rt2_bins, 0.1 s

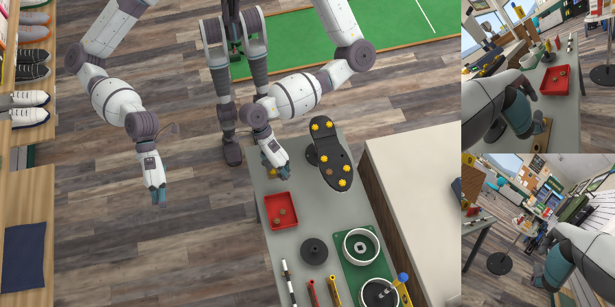R 664 -415 991, 36 -7 -93, 93 -7 37, 13, tips 24 35 134, 26 82 136, 9 54 93. L 596 -17 817, 12 -1 -99, -85 -52 -9, 13, tips 24 -35 133, 26 -82 136, 9 -54 93. Base. Camera 1260 -233 2255, -48 5 -88, 25 97 -8

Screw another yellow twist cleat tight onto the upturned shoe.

0 128 128 128 128 128 128 226 128 128 128 128 128 128 128 128 128 122 129 124 129 131 128 226 128 128 128 128 128 128 128 128 128 128 128 128
